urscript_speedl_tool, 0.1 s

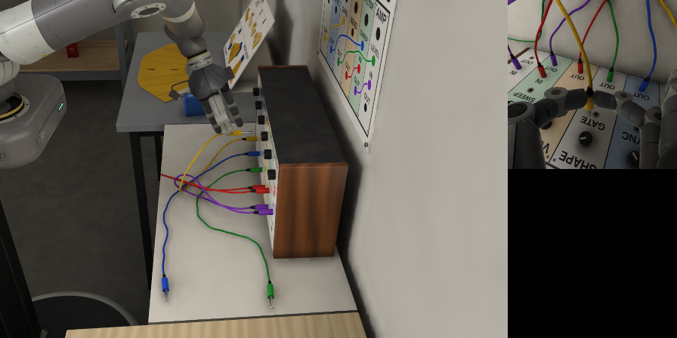R -44 667 1136, 39 87 -29, -6 34 94, 5, tips 0 -18 159, 30 106 172, 0 10 161, -30 98 175. Camera 835, 2 57 82, 100 -3 0

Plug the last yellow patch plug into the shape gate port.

speedl(in_tool([-0.013, 0.028, 0.074, 0.00, 0.00, 0.00]), a=5)
rq_move(255)
set_thumb([0.000, 0.000, 0.000])
set_index([0.000, 0.000, 0.000])
set_middle([0.000, 0.000, 0.000])
set_ring([0.000, 0.000, 0.000])
